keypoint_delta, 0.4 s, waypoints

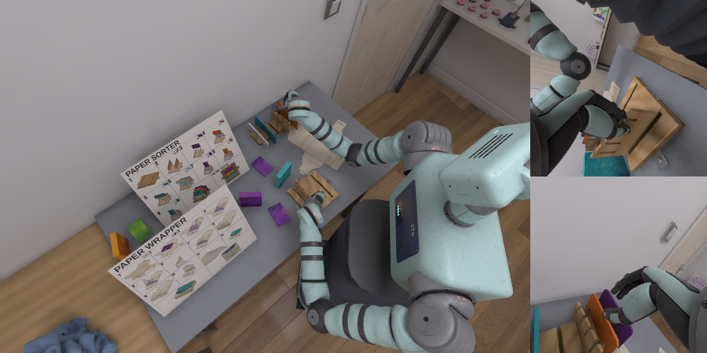R 92 921 808, -26 91 32, 26 -25 93, 26, tips 13 20 105, 20 58 105, 5 59 105. L 189 1031 420, -22 91 36, -71 10 -69, 0, tips 13 -33 105, 22 -45 106, 6 -47 105. Base. Camera 1107, 1 89 45, 100 -1 0

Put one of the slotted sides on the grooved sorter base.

R488529514487493518528502508t500500500m500500500 L500500500504500502498501496t504474488i496511496m499510494 B500500500
